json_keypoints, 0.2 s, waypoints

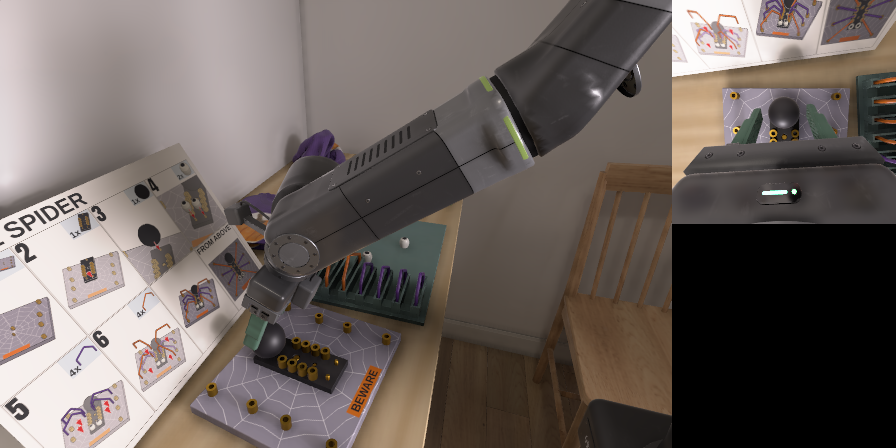R 629 -2 76, 38 -1 -92, -4 -100 0, 64. Base. Camera 392 351 459, 30 -82 -48, -94 -33 -2
{"arm": {"points": [583.1, -0.3, 186.8, 630.4, 39.9, 75.9, 627.3, -43.8, 75.9]}, "base": [0.0, 0.0, 0.000]}

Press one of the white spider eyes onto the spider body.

{"arm": {"points": [567.1, -59.4, 221.8, 610.4, -37.9, 108.7, 617.4, -90.9, 114.1]}, "base": [0.5, -0.6, 0.001]}
